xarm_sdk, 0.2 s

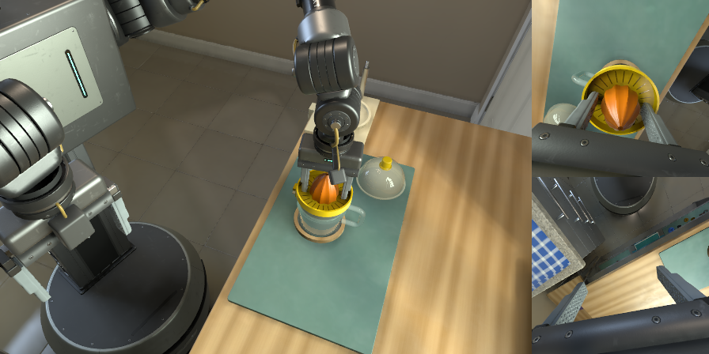R 457 -135 307, 0 0 -100, 0 100 0, 110. L 559 283 122, 0 1 -100, -90 -43 0, 68. Base. Camera 803 -196 762, -42 51 -76, 77 63 0
right.set_servo_cartesian([456.9, -135.4, 306.6, -180.0, 0.0, 180.0])
right.set_gripper_position(850)
left.set_servo_cartesian([559.0, 283.5, 122.4, -180.0, 0.4, -64.5])
left.set_gripper_position(524)
base.move(0.0, 0.0, 0.0)

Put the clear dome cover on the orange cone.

right.set_servo_cartesian([456.8, -135.5, 306.6, -180.0, 0.0, 180.0])
left.set_servo_cartesian([559.1, 283.5, 130.8, -180.0, 0.4, -64.5])
base.move(0.1, 0.0, 0.0)
